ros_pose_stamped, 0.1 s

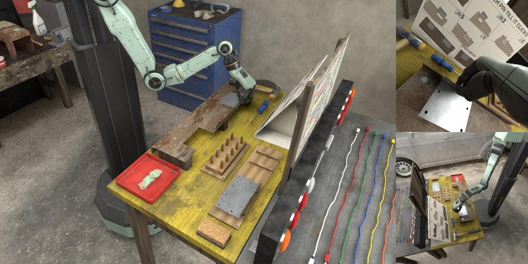R 409 442 886, -10 -4 -99, 93 35 -11, 0, tips 20 49 148, 31 64 149, 8 64 149, -14 51 67. Base. Camera 1221 -414 1628, -63 46 -63, 60 80 -1
pose: {position: {x: 0.4085, y: 0.4417, z: 0.8860}, orientation: {x: -0.567, y: -0.822, z: 0.047, w: 0.029}}
gripper: {position: 0.0000}
thumb: {thumb_x: 0.0196, thumb_y: 0.0491, thumb_z: 0.1477}
index: {index_x: 0.0308, index_y: 0.0642, index_z: 0.1492}
middle: {middle_x: 0.0079, middle_y: 0.0643, middle_z: 0.1489}
ring: {ring_x: -0.0137, ring_y: 0.0513, ring_z: 0.0672}
base: {forward: 0.0000, left: 0.0000, turn_left: 0.000}

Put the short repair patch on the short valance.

pose: {position: {x: 0.4095, y: 0.4423, z: 0.8849}, orientation: {x: -0.567, y: -0.822, z: 0.047, w: 0.030}}
gripper: {position: 0.0006}
thumb: {thumb_x: 0.0226, thumb_y: 0.0722, thumb_z: 0.1375}
index: {index_x: 0.0280, index_y: 0.0523, index_z: 0.1443}
middle: {middle_x: 0.0070, middle_y: 0.0534, middle_z: 0.1436}
ring: {ring_x: -0.0137, ring_y: 0.0505, ring_z: 0.0677}
